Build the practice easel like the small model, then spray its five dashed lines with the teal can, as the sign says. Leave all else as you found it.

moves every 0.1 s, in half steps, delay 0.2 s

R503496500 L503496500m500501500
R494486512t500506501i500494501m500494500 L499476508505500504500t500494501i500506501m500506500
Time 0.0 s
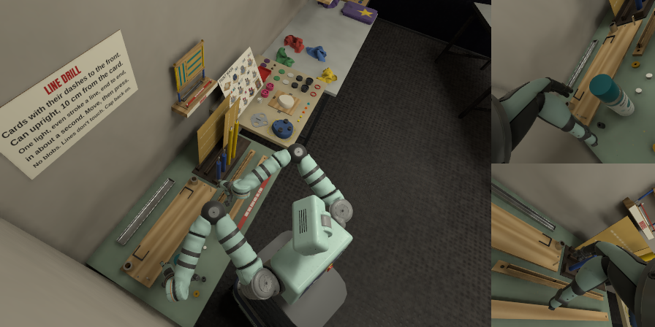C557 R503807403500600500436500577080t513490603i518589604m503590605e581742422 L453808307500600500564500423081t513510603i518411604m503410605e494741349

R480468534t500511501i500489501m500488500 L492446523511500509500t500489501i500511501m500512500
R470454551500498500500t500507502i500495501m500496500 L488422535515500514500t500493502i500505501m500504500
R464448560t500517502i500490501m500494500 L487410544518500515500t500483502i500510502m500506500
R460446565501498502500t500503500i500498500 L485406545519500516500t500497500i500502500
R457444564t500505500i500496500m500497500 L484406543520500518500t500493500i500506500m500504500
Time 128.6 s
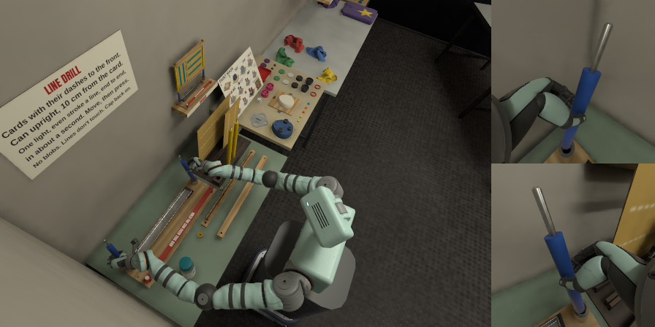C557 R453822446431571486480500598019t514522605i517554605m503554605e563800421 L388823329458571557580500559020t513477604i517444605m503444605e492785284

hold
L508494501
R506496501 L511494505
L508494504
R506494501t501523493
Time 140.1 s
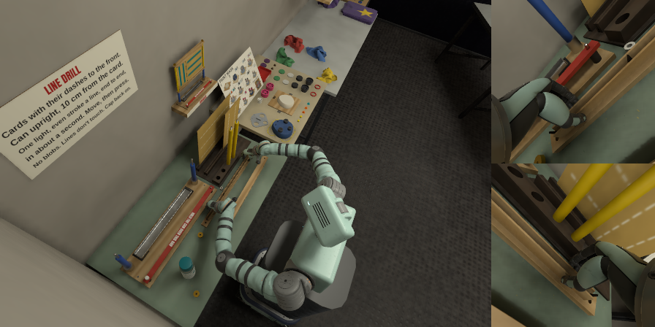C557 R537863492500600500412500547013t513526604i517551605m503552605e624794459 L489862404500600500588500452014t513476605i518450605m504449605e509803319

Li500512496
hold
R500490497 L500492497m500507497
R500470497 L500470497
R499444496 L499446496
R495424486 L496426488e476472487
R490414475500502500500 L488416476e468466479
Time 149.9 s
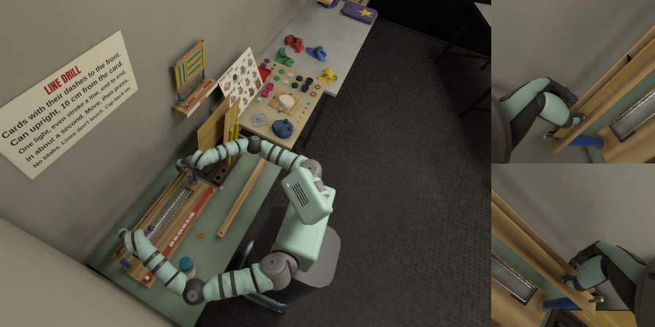C557 R450807431498600501413497548013t512526604i517551605m503552605e539771453 L402807343498600502588503452013t513476604i518450605m503450605e482777287

Rt500499500i500502500 Lt500501500m500498500
Rt500498500i500502500m500502500 Lt500501500i501498500m500498500
Rt500498500i500502500m500503500 Lt500502500i500498500m500498500
Rt500494500i500505500m500507500 L503496500t500505500i500493500m500494500
Rt500490500i500510500m500511500 Lt500510499i500487499m500488500
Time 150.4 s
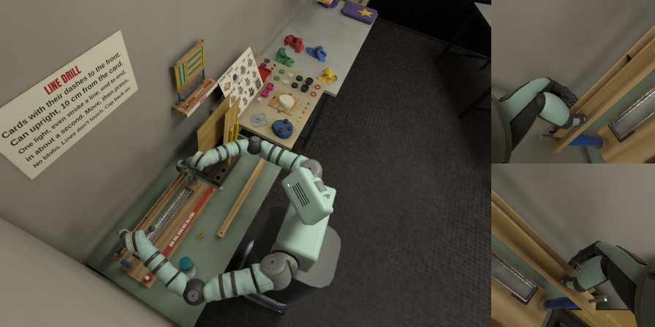C557 R450809431497600501413497548017t512524604i517554605m503554605e539772453 L402808343497600502588503452017t513478605i518448606m503448605e482777287

R504496499t500492500m500509500 Lt500507500i500489500
Ri500507500
hold
hold
R503492500 L503492500
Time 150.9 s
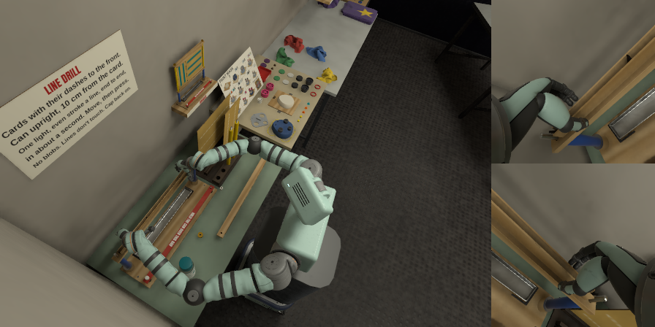C557 R450808431497600501413497548037t512515604i517564605m503565605e539772453 L402808343497600502588503452038t512486605i518436606m503436605e482777287

R504472502 L504470502
R510450508 L507446510500502503500t500496500i500504500m500502500
R533450526498500501500 L517436535499510506500i500502500m500501500
R556464549495500503500 L531440561499518508500t501490499i499506499m500503500
R572482564492500503500 L543454582498522511500t500497500i500502500m500504500
R578496573492500503500 L550466592499524513500t500494499i500505499m500502500
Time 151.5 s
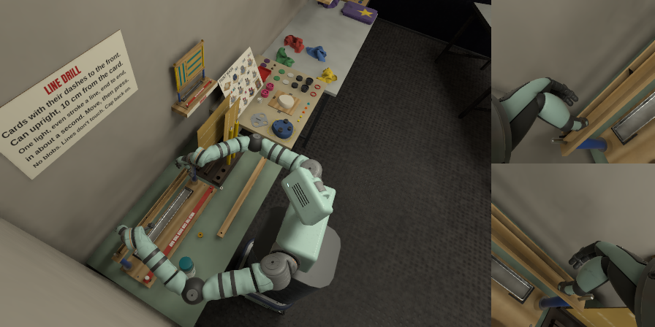C557 R452801433497600501413497548038t512514604i517565605m503565605e541769456 L403799346496600502586505449034t512484605i518438606m503437605e481774288

R580500573492500503500 L559480588499526516500t500502500i500500501m500501500
R578500570491500501500 L569490581499526516500m500501500
R570500561493500500500 L577498575499528513500i500499500
R560500551496500501500 L579504571499528513500
R536500531 L581506568498526514500
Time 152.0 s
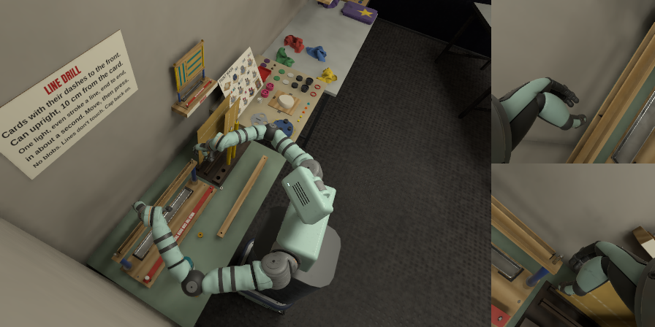C557 R472799451493600494413497549038t512514604i517565605m503565605e562770475 L417792369483599502571514431027t513480604i518441606m503439605e480774293

L583508566498526514500
R502498499 L582510565498526514500
L582510565498528514500
L584510564496528512500
L586510564498526511500
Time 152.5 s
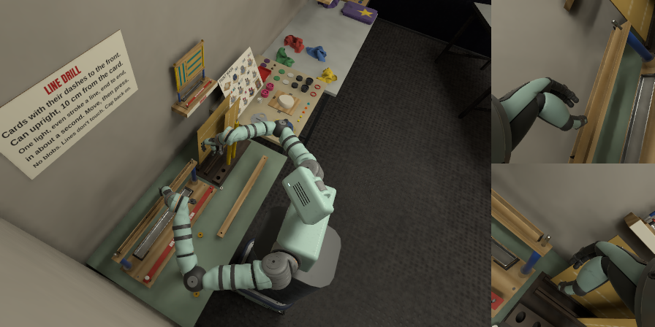C557 R480800459493599492413498549038t512514604i517565605m503565605e572770480 L439794389470595506549520415028t513481604i518441605m503440605e480779298

L588512563499526513500
L587514561498526514500
L584516561498528514500
L584518561498528514500
L585520558498528514500
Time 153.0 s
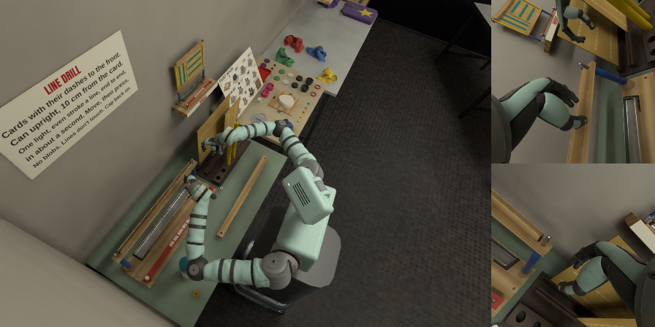C557 R480800458493599492413498549038t512514604i517565605m503565605e572770480 L462798407460591512523522405028t513481604i518441605m503440605e482784309

L586524557498528514500
L583528556498530514500
L582532555495530513500
L578540553495532513500
L574548550496532512500
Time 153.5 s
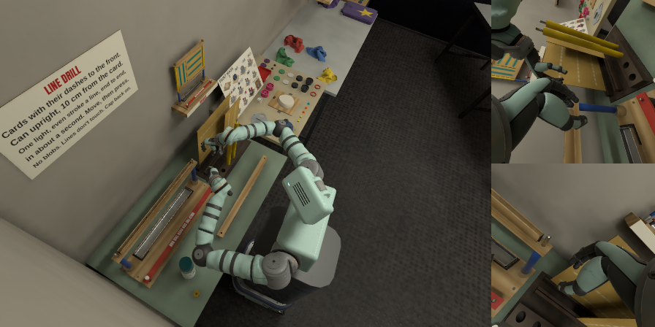C557 R480800459493599492413498549038t512514604i517565605m503565605e572770480 L484805425452585521493520402028t513481604i518441605m503440605e486788323

L566560542494532512500
L555572530492532510500
L534586513491532509500
L516596499490530507500
L506602491491528504500
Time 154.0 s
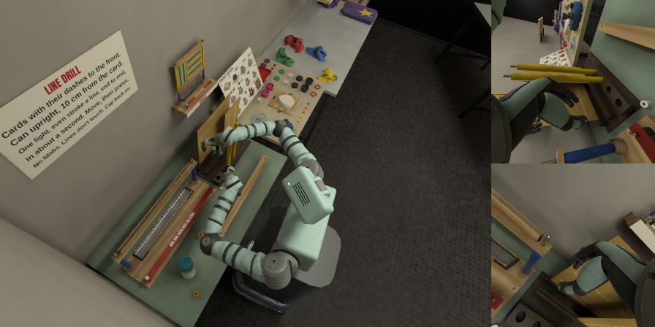C557 R480800459493599492413498549038t512514604i517565605m503565605e572770480 L503821438450581530463511408028t513481604i518441605m503440605e493793334

L499600488491526504500
L494592492492520503500
L493582497494514502500
L493564500
L492546503498502501500
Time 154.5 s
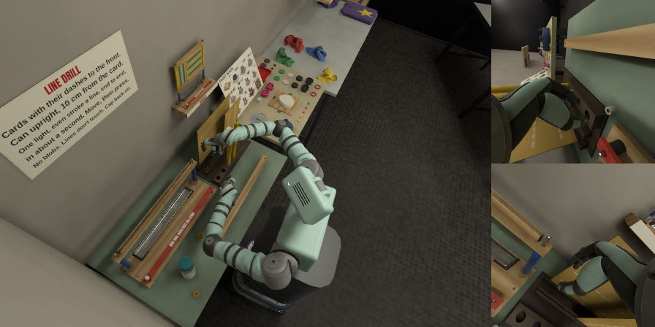C557 R480800458493599492413498549038t512514604i517565605m503565605e572770480 L505849438454581535440501420028t513481604i518441605m503440605e495798334

L496522501
L499504498
hold
hold
hold
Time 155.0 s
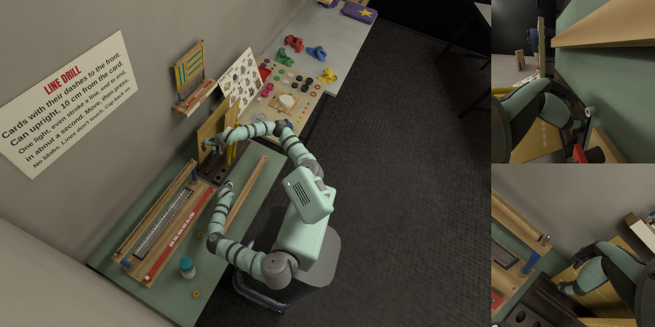C557 R480800459493599492413498549038t512514604i517565605m503565605e572770480 L503860439455582535438499422028t513481604i518441605m503440605e498800337

hold
R499496496 L501496494
L500496493
R499498496
hold
R502496496
hold
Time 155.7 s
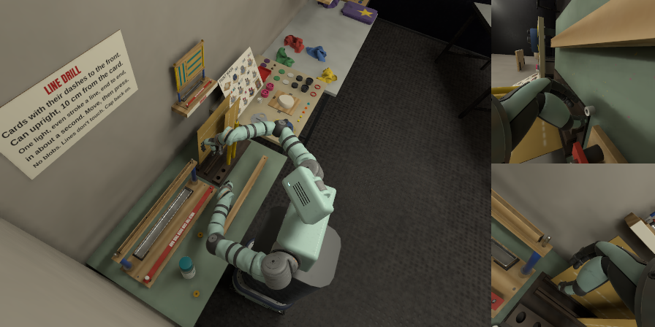C557 R480800458493599492413498549038t512514604i517565605m503565605e571770480 L503860438455582535438499422028t513481604i518441605m503440605e498800337

L500502500
L496514505502500499500
L493522507
L493524505
L497520502
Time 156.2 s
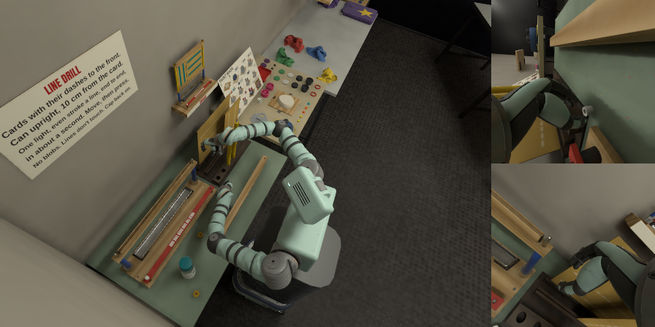C557 R480800458493599492413498549038t512514604i517565605m503565605e571770480 L502863439455582536438500422028t513481604i518441605m503440605e499800338

L498516501
L499510498
L500502497
L500500497
hold
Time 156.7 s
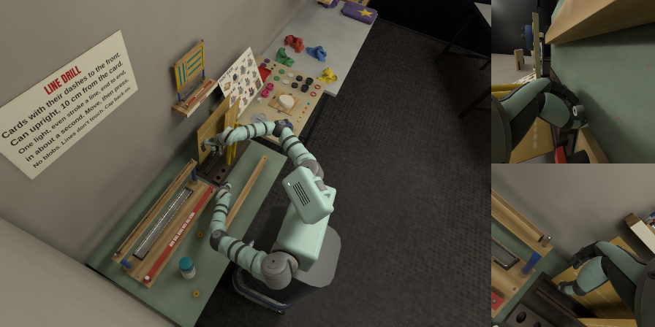C557 R480800458493599492413498549038t512514604i517565605m503565605e571770480 L501868440455582536438500422028t513481604i518441605m503440605e501801341

Lt500495500i500503500m500504500
hold
Lm500505500
Lt500496500i500503500m500505500
Li500504500
hold
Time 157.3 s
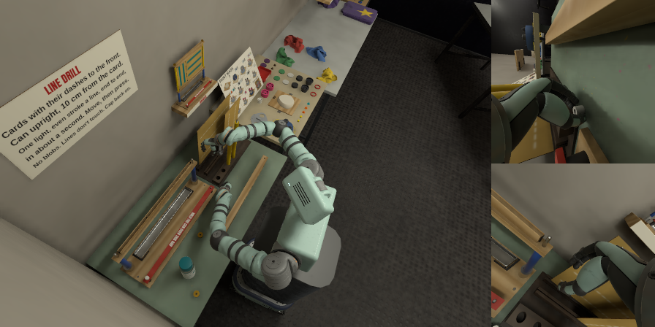C557 R480800458493599492413498549038t512514604i517565605m503565605e571770480 L501868441455582536438501422021t513477604i517443605m503444605e502801341

Li501504500
Lt500497499i501502499
Lt500492498i500505499m500503499
Lt501488497i500507498m500505499
Lm500505498
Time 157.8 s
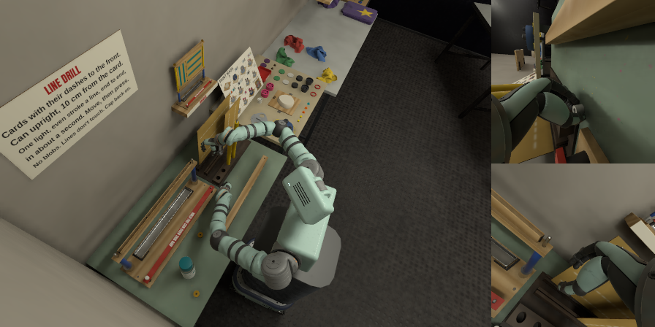C557 R480800458493599492413498549038t512514604i517565605m503565605e571770480 L501868441455582536438501422016t513474604i517445605m503447605e502801341

Li500507498
Lt500492498i500506499m501505498
Lt500494498i500505499
Lt500495498i500504499
L503490493t499497499i500503499m500503499
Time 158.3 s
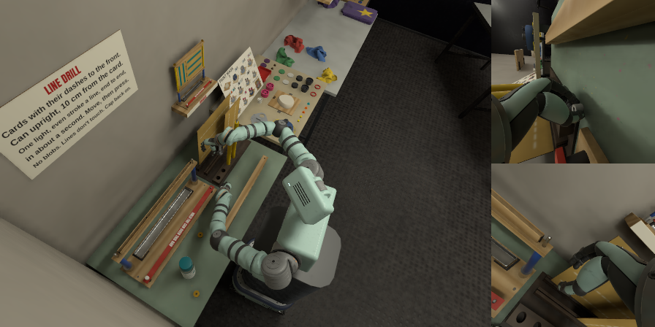C557 R480800458493599492413498549038t512514604i517565605m503565605e571770480 L501868441455582536438501422011t514471604i517446605m503448605e502801341

L508470490t499497499i500502499
L518454490500496497500t499498500i500501500
L529452489500486490500t500497499e492504481
L538458488500478486500t500496499
L538470488500472483500
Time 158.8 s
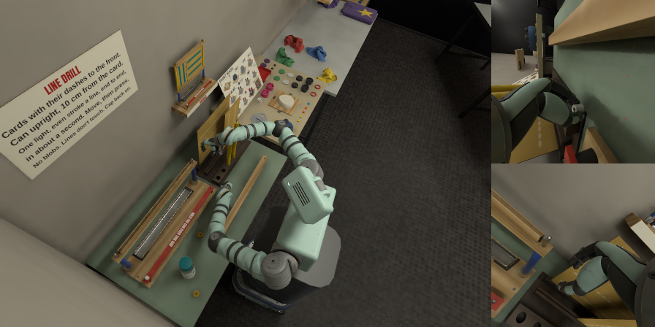C557 R480800458493599492413498549038t512514604i517565605m503565605e571770480 L502863440455582535439501421012t513473604i518447605m503449605e500801338

L534478486501470480500m500502500
L526482482502470479500
L522486475502470479500t500497499
L517488469504472478500m500502499
L511490463506474477500i500501500
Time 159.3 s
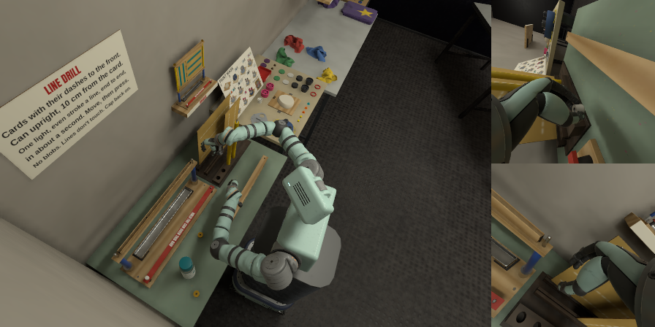C557 R480800458493599492413498549038t512514604i517565605m503565605e571770480 L512856436463589525462510408013t513473604i518447605m503449606e503809333

L506492459506474477500t500498500
L505492458506474477500t500497500
L502494457507474475500
L501494456507474475500
L498494452508474477500t500498500
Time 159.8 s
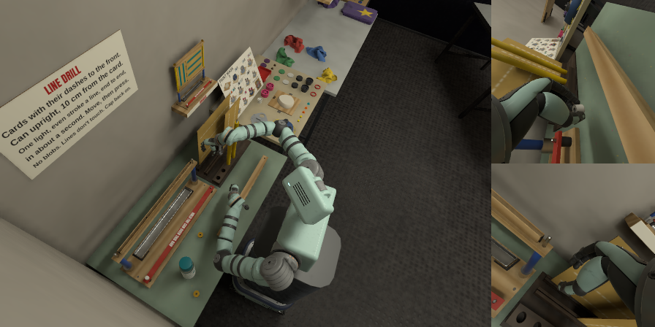C557 R480800458493599492413498549038t512514604i517565605m503565605e571770480 L515854426478595521490520402013t513473604i518447605m503449605e507819322

L497496451508476477500i500500499
L496496449507476475500i500499500
L494498450509476474500t500499499
L493498451510476476500
L491498452508474477500m500501500
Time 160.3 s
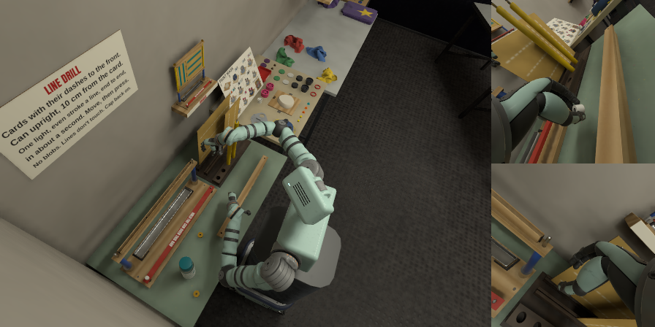C557 R480800458493599492413498549038t512514604i517565605m503565605e571770480 L514853413495597525519526405013t513473605i518446605m503449605e514827308

L490498454507474475500
L488500455507476475500t500497500i500502500
L485500457508476477500t500495499m500502499
L480500461508474477500i500503499
L476502463507474475500t500497499i500502499m500503499
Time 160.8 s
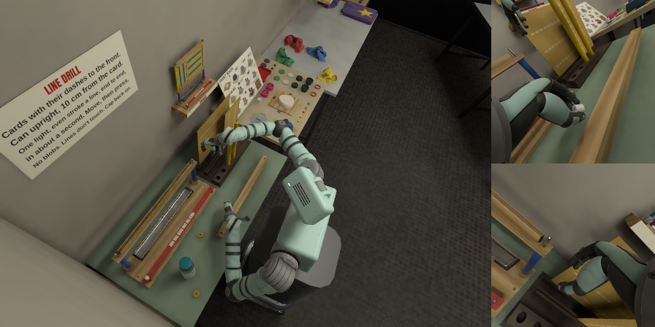C557 R480800458493599492413498549038t512514604i517565605m503565605e571770480 L512853401511593534547525415014t513474604i518446605m503449606e523832294

L470504467507474475500e513502474
L463506475507474475500t500498500i500501500m500502500
L452506484506474477500t500498500
L439510494503474476500i500500501
L431514502503474476500t500498499
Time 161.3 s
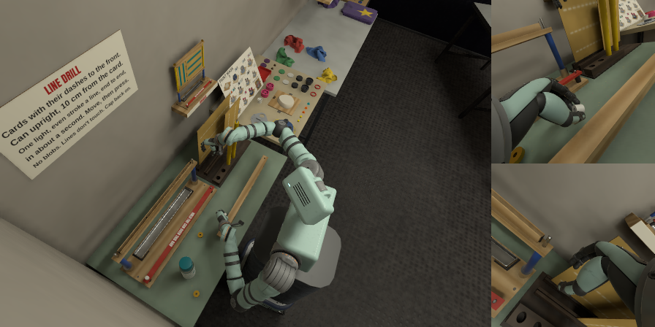C557 R480800458493599492413498549038t512514604i517565605m503565605e571770480 L504854392523586545571517432013t513473604i518447605m503449605e528834286

L430520505504474478500
L445530505503480483500i500500499m501501499
L470540502501490492500t499499500
L490542500500496497500
L500532497
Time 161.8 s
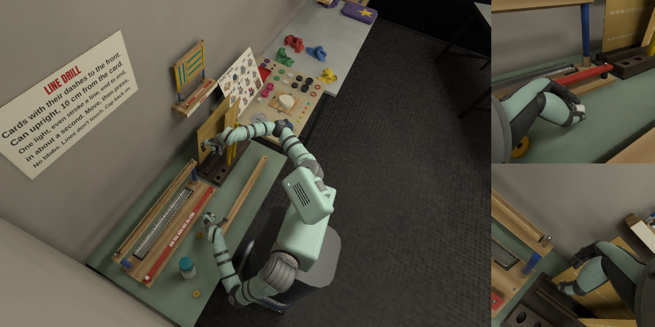C557 R480800458493599492413498549038t512514604i517565605m503565605e571770480 L486861393530579554587500451013t513474604i518446605m503449606e525833291

L502518499
L502506499t500498500
hold
hold
L502498499
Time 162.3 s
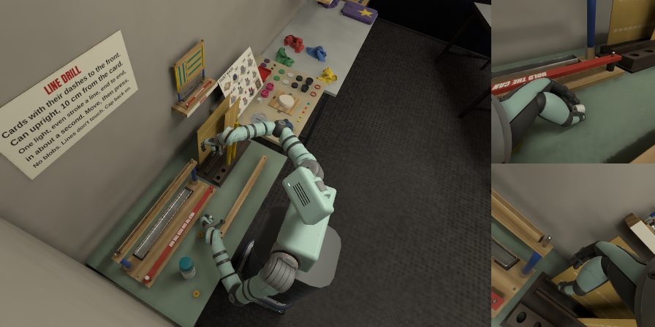C557 R480800458493599492413498549038t512514604i517565605m503565605e571770480 L486867393530578554588500452014t513474605i518446605m504449605e526834291

hold
hold
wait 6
Lt500499499
Lt500501500m500501500
Li500499500m500499500
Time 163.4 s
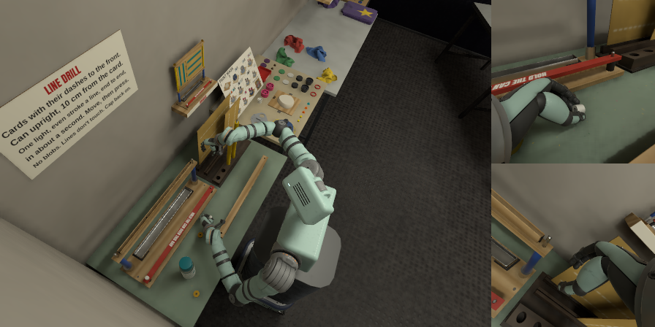C557 R480800458493599492413498549038t512514604i517565605m503565605e571770480 L486867393530579554588500452014t513474605i518446605m504449605e526834291

Lt500502500i500498500m500498500
Lt500502500i500497500m500497500
Lt500503500i500496500m500496500
Lt500507500i500493501m500490501
Lm500488501
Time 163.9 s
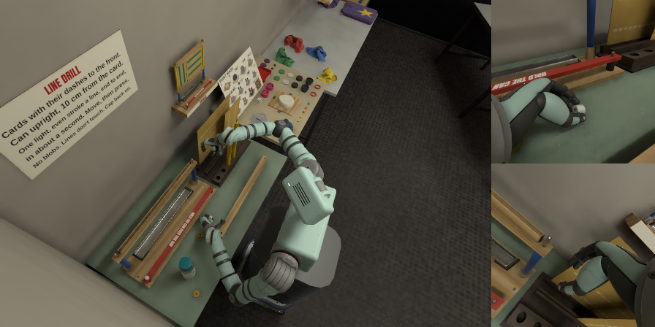C557 R480800458493599492413498549038t512514604i517565605m503565605e571770480 L486867393530579554588500452017t513476605i518445605m504449604e526834291

Lt500504499i500498500m499489501
Lm499491501
hold
hold
R503512483495500503500t501501500i500499500m500498500 L499488496m499497501
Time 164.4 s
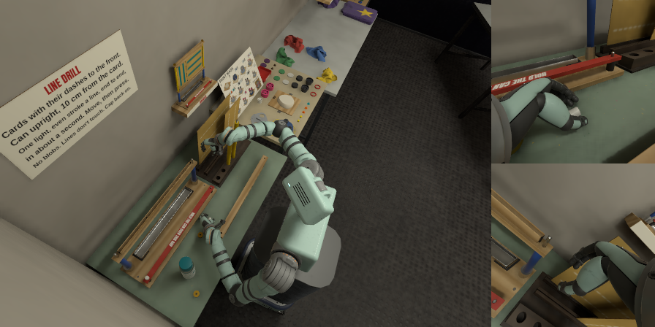C557 R480800458493599492413498549038t512514604i517565605m503565605e571770480 L486867393530579554588500452031t512482604i518439605m504438605e526834291

R508538455487498506500t501506499i500497499m500498499 L496470491m499498501
R515558434480498509500t500503500i500498500m500497500 L495456479m500503500
R518566424478500510500t500503500i500498500m500499500 L500450461m501505499
R517568423479500512500t500509499i500494500m500497500 L508456441
R517568423476498512500t500500501i501500500m500499500 L514466422
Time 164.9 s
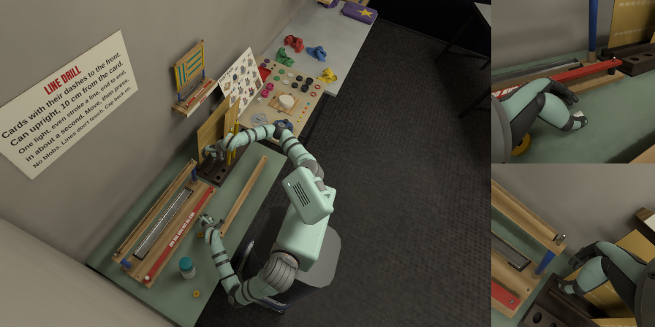C557 R481808450489598483412498548032t513518604i517563605m503563605e573776480 L485862391530579554588500452032t513482604i518440605m503435606e525833289

R517570420476498512500t500507499i500496499m500496499 L519474411m500501500
R517570420476500512500t500496500i500501500m500499500 L521476407
R517570423476500512500t500497500 L521478407
R516572425476498512500 L522478409
R517572423478498513500m500501500 L521478415
